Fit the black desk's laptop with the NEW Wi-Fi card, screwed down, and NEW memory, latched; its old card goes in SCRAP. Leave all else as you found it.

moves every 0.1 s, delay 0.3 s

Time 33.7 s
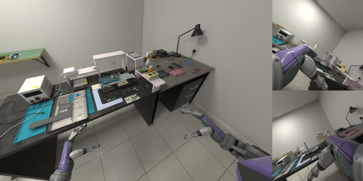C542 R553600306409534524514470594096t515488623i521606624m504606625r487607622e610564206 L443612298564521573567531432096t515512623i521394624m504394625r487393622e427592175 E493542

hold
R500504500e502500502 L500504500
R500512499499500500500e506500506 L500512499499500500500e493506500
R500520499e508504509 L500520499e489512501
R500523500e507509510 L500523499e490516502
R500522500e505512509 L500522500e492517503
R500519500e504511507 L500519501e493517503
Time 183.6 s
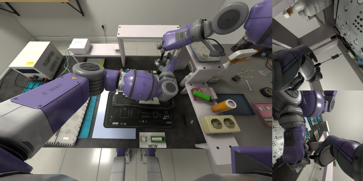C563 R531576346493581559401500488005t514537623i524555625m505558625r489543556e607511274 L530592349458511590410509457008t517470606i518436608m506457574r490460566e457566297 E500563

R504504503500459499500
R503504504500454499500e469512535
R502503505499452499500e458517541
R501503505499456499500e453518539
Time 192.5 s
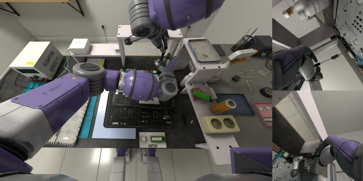C563 R529576347557582496510498599006t515537623i523557625m506558625r490543556e562499302 L530592349458511590410509457009t518470606i518436608m506457573r490460565e457567297 E500563

R504504495499453499500e562524464
R505504496499452499500e556522459 L500500500
R506505497499453500500e538506463
R506505498499455500500e520485472
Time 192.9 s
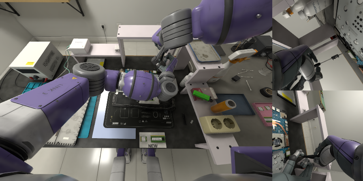C563 R530576346548581534443499582006t515537623i523557625m506558625r490543556e587504292 L530592349458511590410509457008t518469607i518436608m506457574r490460566e457567297 E500563

R504504499499469500500e503478487
R503504501500483501500e496482496
R502504501499490500500e493485501
R502504500499491500500e493488502
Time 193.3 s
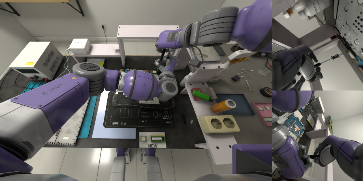C563 R530576345517581557404501527006t515537623i523557625m505558625r490543556e603505277 L530592349458511590410509457008t518469607i518436608m506457574r490460566e457567297 E500563

R503504501499493500500e498497501
R502504501499493499500e504509500
R501504501500492499500e511522498
R502504500500491500500e514529496
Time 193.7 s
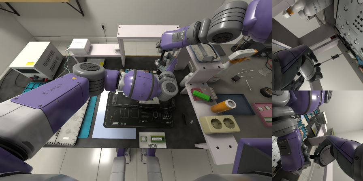C563 R530576345504581559400500507006t515537623i523557625m505558625r490543556e601498276 L530592349457511590410509457008t518469607i518436608m506457574r490460566e457567297 E500563

R503504500499491500500e512527496
R502504500499491500500t502519492m500490495
R502504500499492500500
R502504500499487499500
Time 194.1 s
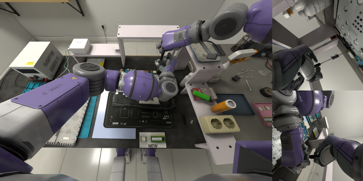C563 R531576346498580559400501496006t515537623i523557625m505558625r490543556e605505274 L530592349458511590410509457008t518469607i518436608m506457574r490460566e457567297 E500563

R504504501499476498500
R505504502499468499500
R504504503499461500500e485519522
R503504503499455500500
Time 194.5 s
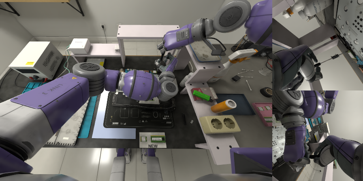C563 R531576346489581558402501480006t515536623i523557625m506558625r490543556e608514274 L530592349458511590410509457008t518469607i518436608m506457574r490460566e457566297 E500563

R502503504500452500500
R502503505500452499500e455521541
R501503504499459499500e453518537
R500503503499469499500
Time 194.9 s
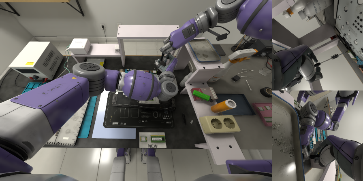C563 R532576346465581547421502438006t515536623i523557625m506558624r490543556e602522282 L530592349457511590410509457008t518469607i518436608m506457574r490460566e457567297 E500563

R500503502500482499500
hold
hold
R499503500 Li500501500
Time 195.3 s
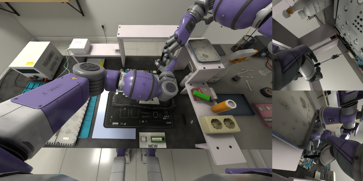C563 R532576346443581514479502402006t515536623i523557625m506558624r490543556e584528297 L530592349457511590410509456008t518469607i518436608m506457574r490460566e457567297 E500563

Lt500496500i501505500
R499503501
Lt500496500i501505500
L500501500i500505500
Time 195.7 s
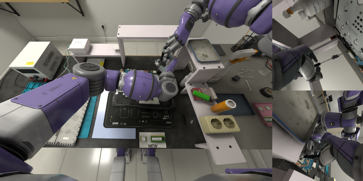C563 R531576347443581511484502401006t515536623i523557625m506558624r490543556e582529298 L530592349457511590410509457008t518469607i518436608m506457574r490460566e457567297 E500563

L500502500i500505500
L500502501t500498500i500505500
Lt500499499i500500499
Lt501491494i502510493m500500499r500500499
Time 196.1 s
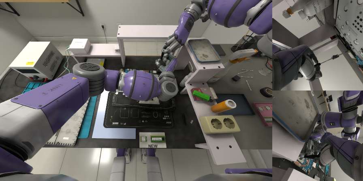C563 R531576347443582511484502401006t515536623i523557625m506558624r490543556e581529299 L530592349458511590410509457001t518465607i519442608m506457574r490460566e457567297 E500563

Lt503480486i505520485m500500497r500500497
Rt501519493 L500501500t505474480i507526478
R500503500 Lm500500497r500500497
Lt505473480i507527476m500500497r500500497
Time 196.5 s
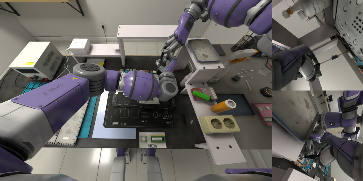C563 R531576347443582511484502401006t515536623i523557625m506558624r490543556e581529299 L530592349457511590410509456000t517463606i519445608m506457574r490460565e457567297 E500563

L501502500m500500497
Lm500500497r500500497
hold
Li507527475m500500497r500499497
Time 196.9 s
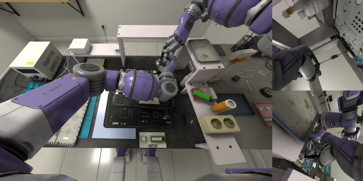C563 R531576347443582511484502401006t514536623i523557625m506558624r490543556e582529299 L530592349457511590410509456000t518462606i519445609m506457569r490460561e457567297 E500563

hold
Rt501510497i499495498m500495498 L501502500m500500497r500499498
R500502500t500499500i500499500m500499500 L501503500e501505497
R500501500i500501500m500501500 Le500507496
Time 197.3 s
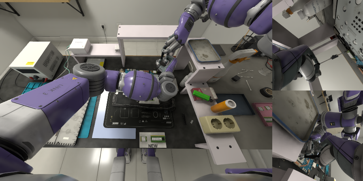C563 R531576347443582511484502401006t514536623i523557625m506558624r490543556e582529299 L530592349457511590410509456000t517462606i519445609m507456566r490459558e457567297 E500563

Rt500499500i500502500m500502500 Lm500499499r500499499
R499500500500505500500t500499500i500503500m500503500
R499499499500515500500t500498500i500503500m500503500
R500499497500529500500t500497500i500504500m500503500e537498476
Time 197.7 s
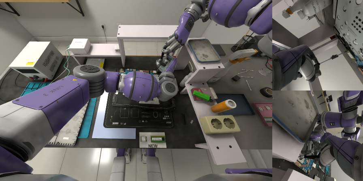C563 R531576347443582511484502401010t514534624i523558625m506559625r490543556e582528299 L530592349457511590410509456000t517462606i519445609m507456564r490458557e457568296 E500563

R500500496500542501500
R499500495500549501500i500503500r500499501e549495456 L501503499
R498500495500551501500m500501500r500499505e540491458
R497499496500545502500t501499500m500501500r500499505e528488466
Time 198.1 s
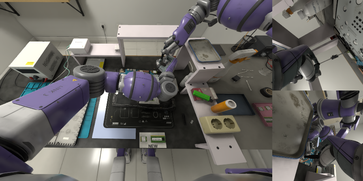C563 R531576346450582528454502411016t514531624i523562625m506562625r490543556e590528293 L530592349458511590410509457000t517462606i519445609m507456563r490457556e457568296 E500563

R497499498501535502500m500501500r500499506e517485477 Lt505475481r500499500
R497500499501528501500r500499505
R497500500500526501500m500501500r500499504
R497500499500524501500
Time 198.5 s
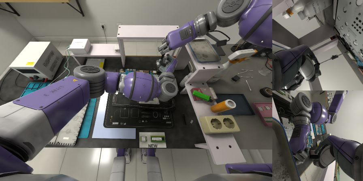C563 R531576346476582553410502456019t514530624i523564625m506564625r490542560e607525276 L530593349458511590410509457000t517462605i519445609m507456563r490457556e457568296 E500563

R497500499500522501500i500501500e496478501
R498500499500520501500t500499501
R498500500500520501500
R498500501500521501500
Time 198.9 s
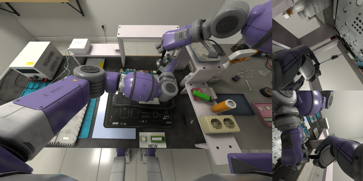C563 R531576345500581559400501499020t515530624i523564625m506565625r490540565e609518273 L531592349458511590410509457000t517462605i519445609m507456563r490457556e457568296 E500563

R498501502500527500500
R497500502500536500500
R496499503501543501500e470504534 Li507527474
R495499504501549501500e457499543
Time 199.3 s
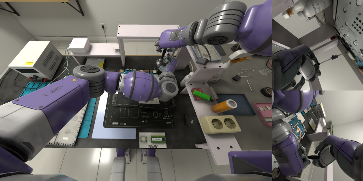C563 R530576345514581557403500525021t515529625i523565625m506565625r490540565e607515274 L531592349458511590410509457000t517462605i519445609m507456563r490457556e457568296 E500563

R496499505501551501500e448500544
R497500505500552500500e441502541
R498500505500553500500e442505534
R498500505500552500500e441499527
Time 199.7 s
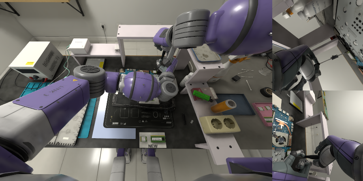C563 R530576346547582534442499582021t515529625i523565625m506565625r490540566e596519288 L530593349457511590410509457000t517462605i519445609m507456563r490457556e457569296 E500563

R499501505499551500500e443484519
R501500505499551500500e444477513
R502498505500552500500e446479507 Le500500500
R503499505501552500500e454494506
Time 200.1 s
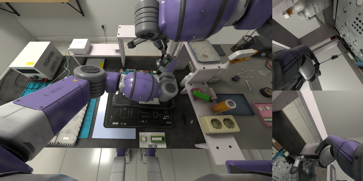C563 R529576346556582492516498599021t515529625i523565625m506565625r490540566e572519303 L531593349458511590410509457000t517462605i519445609m507456563r490457556e457568296 E500563

R503499505501548501500e464507504 Lt506475482i508528473
R503500503500537501500e473507502
R503500502500525500500e480503500
R501499501501512500500
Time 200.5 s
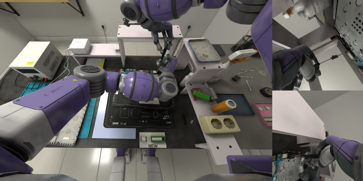C563 R530576347534582455581499558021t515529625i523565625m506565625r490540566e550513307 L531593349458511590410509457000t517462605i519445609m507456563r490457556e457568296 E500563

hold
R500501501500500500500
R501501501
hold
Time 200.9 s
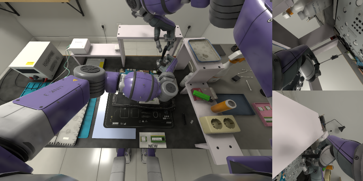C563 R530576347517583447596499529021t515529625i523565625m506565625r490540566e541514307 L531593349458511590410509457000t517462605i519445609m507456563r490457556e457568296 E500563

hold
R501500500t500505500i500498501m500497501
R502500501t500506500i500497501m500496501
Rt500506499i500495500m500495500
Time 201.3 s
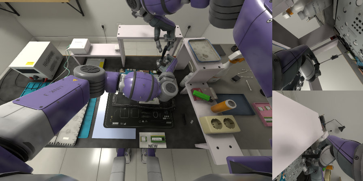C563 R530576347517583447596499529021t515529625i523565625m506565625r490540566e541515308 L531593349458511590410509457000t517462605i519445609m507456563r490457556e457568296 E500563

Rt500505500i500493500m501494500
Rt500503499i500497499m500498499
Rt501511496i500495498m500495497r500500499
Rt502519492i499493496m499492495r500500497 Lt506475483
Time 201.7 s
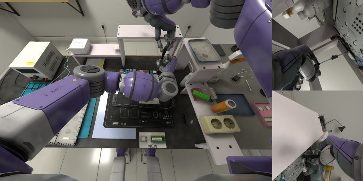C563 R530576347517583447596499530011t515534624i523561626m506561626r490540566e541515308 L531593349458511590410509457000t517462605i519445609m507456563r490457556e457568296 E500563

Rt502522491i498491496m499490495
Rt502520492r500500497
Rr500500497
Lt505481488i506523480
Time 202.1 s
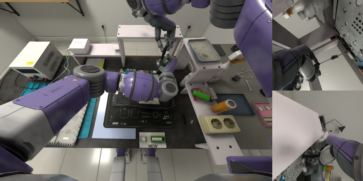C563 R530576347517583447596499530007t516537623i524558625m506559625r490540564e541515307 L531593349458511590410509457000t517462605i519445609m507456563r490457556e457568296 E500563

R501501500r500501497 Lt502493497i502509495
R501502500 Lt500501500i500499500
R500503500 Lt500501500
R500503500500499500500m500490495r500501498 Lt500502500i499498500
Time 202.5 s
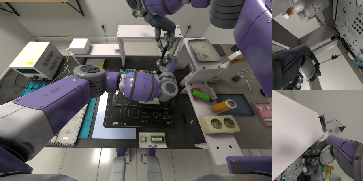C563 R530576347517583447595499530006t515537623i523558624m505559625r490540560e541515307 L531592349458511590410509457000t517462606i519445609m507456563r490457556e457568296 E500563

R499502500500490500500 Lt500503500i500498500
R498502499500479500500e509485497 Lt500506501i499494499m500500502r500501501
R497502497499467499500r500501498 L500498500i499493499m500501506r500502505
R497502496499457499500 L500496500m500502507r500501505
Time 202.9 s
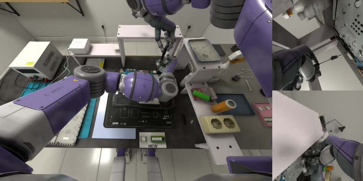C563 R530576347519583447595499532006t515538623i523558624m505559625r490542558e542515308 L531593348458511590410509457000t517464606i518442609m507456563r490457556e457568296 E500563

R497502495500453500500e525473492 Lt501501500i500498500m500501507r500501505
R498503494500454500500e532483492 Li500501500m500500505r500501505
R499503494499453499500e538489491 Lr500501504
R499502494499452499500e542487487 Lm500499502r500501503
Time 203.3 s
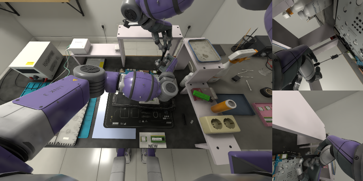C563 R530576347544582464566498575006t515538623i523558624m505559625r490543555e548507306 L530592349457511590410509456008t517469607i517435608m507457570r490458561e457568296 E500563

R501503494499453500500e549497485
R502503494499453500500e557505481
R503503494499452500500e564514475
R503503494499452499500e566523469
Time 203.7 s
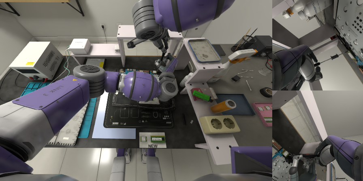C563 R530576346558581501501498600006t515538623i523558624m505559625r490543555e562499301 L530592349458511590410509457008t518469606i518436608m507457574r490460565e457568296 E500563

R504503495499452499500e563523462
R505503496499452500500t501519492e554520458
R506504497499454500500e539508462
R506504498499456500500e518485473
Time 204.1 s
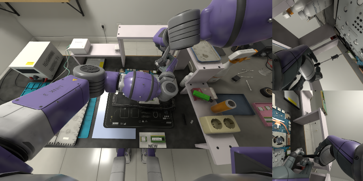C563 R530576345545581538436499577006t515538623i523559624m505559624r490543555e588504291 L530592349458511590410509457008t518469606i518436608m507456574r490460566e457568296 E500563

R503503500500467500500e502475487
R502503502500482501500
R502503501499489500500e492484501
R502503501499491500500e495491501
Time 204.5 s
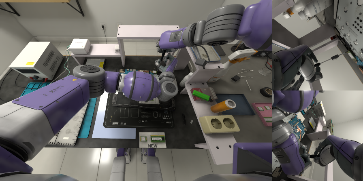C563 R531576345513581557402501522006t515538623i523558624m505559624r490543555e604506276 L530592349458511590410509457008t518469606i518436608m507456574r490460566e457568296 E500563

R503502501500492500500e501500499
R502502501500492500500
R501503501500491500500
R501503500500491499500
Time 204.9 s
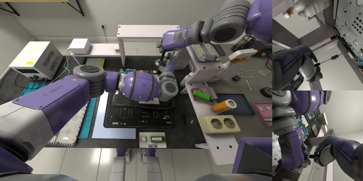C563 R532576345503581559400500505006t515538623i523558624m505559624r490543555e602498275 L530592349458511590410509457008t518469606i518436608m507456574r490460566e457568296 E500563

R502502500499491499500
R501502500499491500500
R502503501500489500500
R503503501500480499500
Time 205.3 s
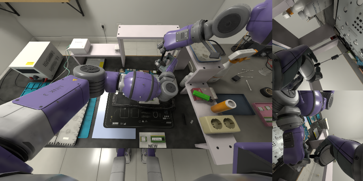C563 R532576345497581559400501494006t515538623i523558624m505559624r490543555e606507273 L530592349458511590410509457008t518469606i518436608m507456574r490460566e457568296 E500563

R504503502499470499500
R504503503499463500500e489519518
R503503503499458500500e478513529
R502502504500454499500t500518493i499492498
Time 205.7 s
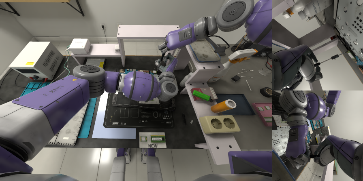C563 R532576346486581557403502475006t515538623i523558624m505559624r490543555e608516273 L530592349458511590410509457008t518469606i518436608m507456574r490460566e457568296 E500563

R501502505500451499500e457520543
R500502505499456499500
R500502504499466499500
R499502502499477499500
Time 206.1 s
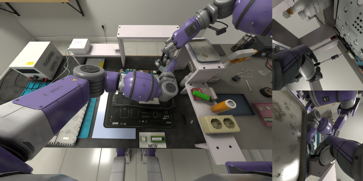C563 R533576346453581535443502418006t515538623i523559625m505559624r490543555e600523284 L530592349457511590410509457008t518469606i518436608m507456574r490460566e457568296 E500563

R499502501500488499500
hold
hold
hold
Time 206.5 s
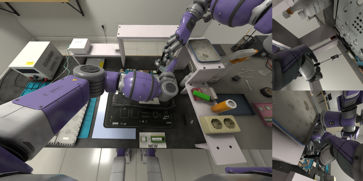C563 R532576346443582511483501401006t515538623i523558625m505559625r490543555e583527298 L530592349457511590410509456008t518469606i518436608m507456574r490460566e457568296 E500563

hold
hold
hold
L500499501
hold
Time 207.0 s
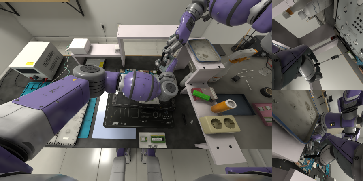C563 R532576347444582511485502401006t515538623i523558625m505559625r490543555e582527298 L530592349457511590410509457008t518469606i518436608m507456574r490460566e457568296 E500563

hold
hold
R499502500 Lt500496500i501505500
R498502501
Lt500496500i501505500
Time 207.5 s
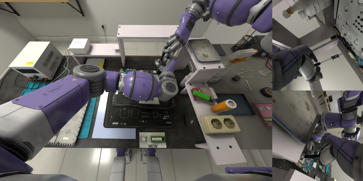C563 R532576347444582511484502401006t515538623i523558625m505559625r490543555e582527298 L530592349457511590410509457008t518469606i518436608m507456574r490460566e457568296 E500563

Li500505500
L500502500i500505500
L500503500t500498500i500501500
Lt500501500i500501499
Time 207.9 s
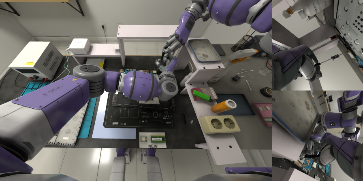C563 R532576347444582511484502401006t515538623i523558625m505559625r490543555e581527299 L530592349457511590410509457001t518465606i519441608m507456574r490460566e457568296 E500563

Lt501491494i502512492m500500499r500500499
Lt503481486i505521484m500500497r500500497
Lt505474480i504525478
Rt501514495i499494498m500492497 L499501500i500524479m500500497r500500497
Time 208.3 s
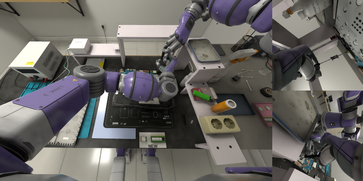C563 R532576347444582511485502401006t514538623i523558625m505559625r490543555e581527299 L530592349457511590410509457000t517464606i519443608m507456574r490460566e457568296 E500563

R500501500t501505499i500498499m500497499 L499500500t506473479i505526479m500500497r500500497
Rt501500500i500501500m500501500 L499500500m500500497
R500500500t501499500i500502500 Li506526478m500500497r500500497
R500500500500502500500t501499499i500503500m500501499 Lm500500497
